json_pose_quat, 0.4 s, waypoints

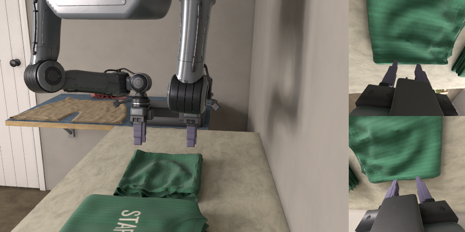R 274 -117 114, -16 -6 -98, 93 32 -17, 47. L 203 57 114, -16 -6 -98, -93 -33 17, 47. Base. Camera -789 -617 546, 85 45 -27, 47 -88 0
{"right": {"position": [0.274, -0.117, 0.114], "rotation": [0.051, -0.578, -0.812, 0.070], "gripper": 0.047}, "left": {"position": [0.203, 0.057, 0.114], "rotation": [0.073, 0.814, -0.574, -0.049], "gripper": 0.047}, "base": [0.000, 0.000, 0.000]}

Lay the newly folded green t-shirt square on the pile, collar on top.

{"right": {"position": [0.282, -0.113, 0.114], "rotation": [0.055, -0.577, -0.811, 0.080]}, "left": {"position": [0.211, 0.061, 0.114], "rotation": [0.077, 0.814, -0.573, -0.056]}}
